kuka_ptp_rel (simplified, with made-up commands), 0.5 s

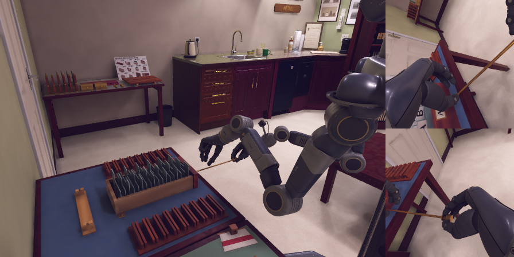R joints 0 -2 -18 102 12 -46 60, 486 -5 23, 22 78 -58, 90 -39 -18, 8, tips 15 34 124, 24 57 125, 6 57 125, -10 43 56, -22 42 51. L joints 15 26 -40 97 -6 -80 -6, 548 144 61, 17 39 -91, -92 39 0, 20, tips 16 -29 125, 24 -64 125, 6 -64 125, -10 -40 66, -21 -40 59. Torso joints 517. Base. Camera 53 914 600, 55 -74 -39, -80 -60 1

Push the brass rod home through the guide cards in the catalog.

R: PTP_REL {A1 -5.11, A2 5.80, A3 -4.23, A4 -6.19, A5 -10.47, A6 3.89, A7 12.69}
R: GRIP(0.0)
L: PTP_REL {A1 -0.50, A2 10.64, A3 4.73, A4 3.10, A5 7.11, A6 -11.61, A7 -3.71}
L: GRIP(20.0)
